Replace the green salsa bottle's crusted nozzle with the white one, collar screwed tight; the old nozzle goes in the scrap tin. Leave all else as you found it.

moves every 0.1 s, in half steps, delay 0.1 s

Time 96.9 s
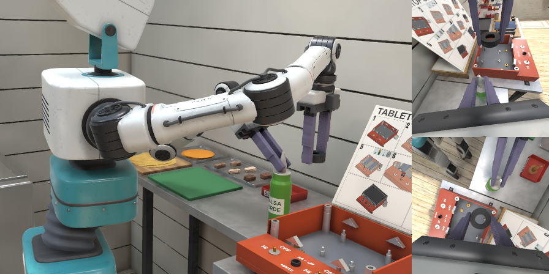C513 R569583548500600500566500575056e531536487 L557596573558567454438500422021e470600636

L500502500500500500540
L500500500500500500540
L500498500500500500521
hold
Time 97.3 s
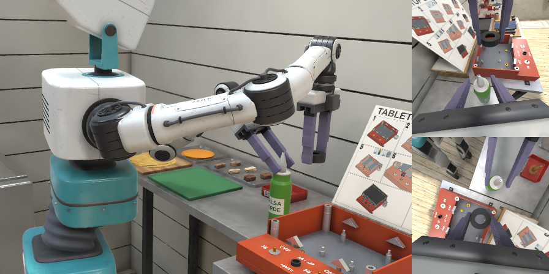C513 R569583548500600500566500575056e531536487 L557597573558567454438500422061e470600636

hold
hold
R500500500500504500500 L501502498
R500500500500524500500 L502516497497500498500
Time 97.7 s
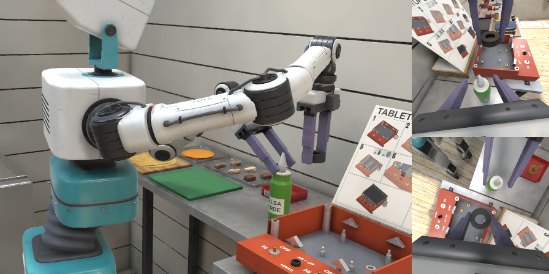C513 R569583548500600500566500575056e531536487 L557596573558567454438500422076e470600636

R498500503500546500500e497490501 L505534496496500495500
R490500517500568500500 L507552497495500492500e466544494
R480500537500584500500 L508562495492500490500
R470502557500590500500 L509566494490500489500
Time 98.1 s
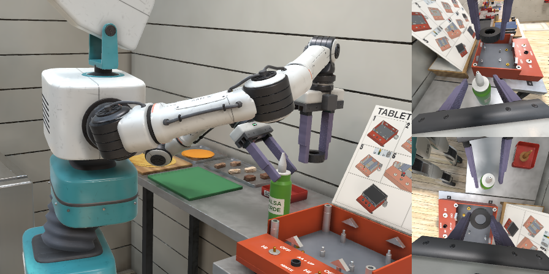C513 R569583550500600500587500549056e531534487 L558603573560564452438500422076e466606636

R462504570500592500500 L509568494493500489500
R456506576500592500500 L507568492493500489500
R457504575500590500500 L509564494492500490500
R467504562500578500500 L508552495494500491500
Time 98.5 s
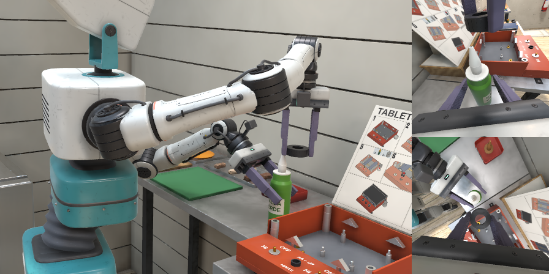C513 R560584564500600500598500482056e531532497 L560618571565556448438500422076e456615635

R476502544502558501500 L505540496494500494476
R486500522503532499500 L502522497
hold
R500500500500502500500
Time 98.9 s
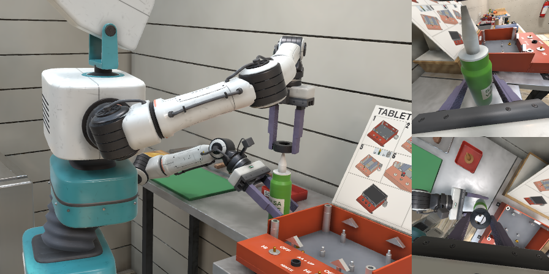C513 R555584574500600500581500442056e530531504 L561627570567550446438500422066e450619634

hold
L500500500
L500500500500500500494
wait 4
R503500499
hold
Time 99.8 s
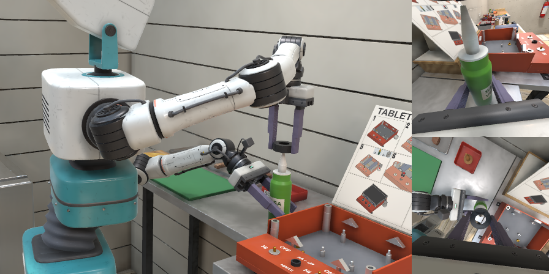C513 R555584574500600500581500441056e530531505 L561627570567551446438500422057e450619634

hold
hold
R497528501
R497556501
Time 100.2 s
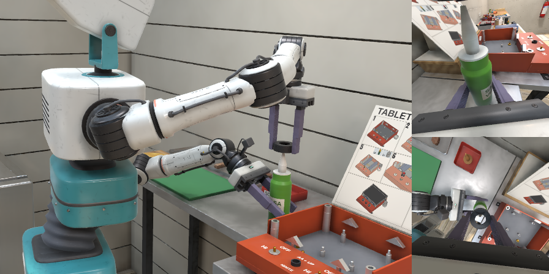C513 R555585574500600500581500441056e530531505 L561627570567551446438500422057e450619634

R500560500
R500546500500492500500e504512493
R500532500500452500500
R500520500500410500500
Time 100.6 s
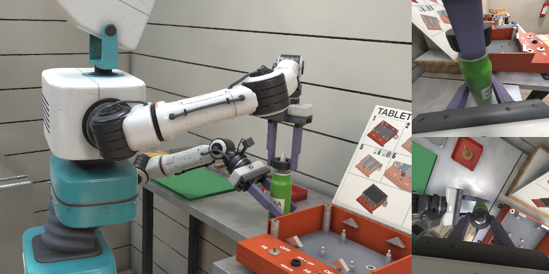C513 R555597574500600500585500447056e532535503 L561627570567551446438500422057e450619634

R502512501500390500500
R502506501500388500500
R500502500502388501500
R500504500500386500500
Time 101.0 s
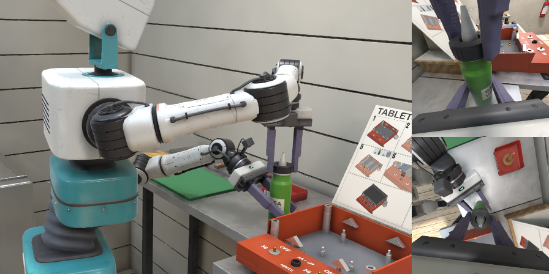C513 R555599575500600500596500527056e533539503 L561627570567551446438500422057e450619634

R501504498500386500500
R500502500500386500500
R500502500500386500500
R500502500500386500500
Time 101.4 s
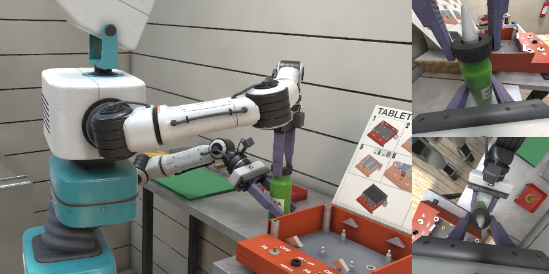C513 R555600574500600500541500591056e533542503 L561627570567551446438500422057e450619634

R499502502500386500500e501502503
R501502503500386500500
R499504502498386499500
R500504500498396499500
